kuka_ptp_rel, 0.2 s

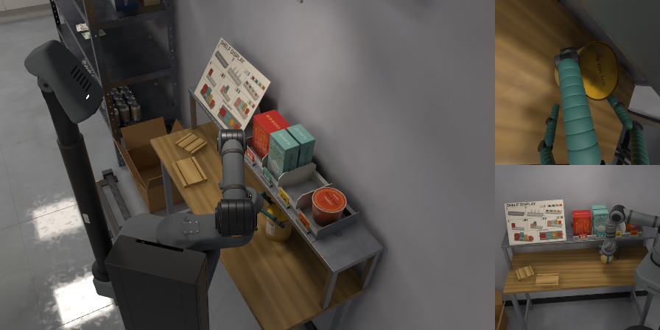R joints 68 -85 78 103 -114 41 80, 512 -200 93, 29 -50 -82, 41 -70 58, 127. Torso joints 943. Base. Camera -682 -331 1512, 72 14 -68, 23 -97 4

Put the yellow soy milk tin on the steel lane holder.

PTP_REL {A1 -0.01, A2 1.15, A3 1.84, A4 -2.09, A5 -0.79, A6 -0.07, A7 -0.40}
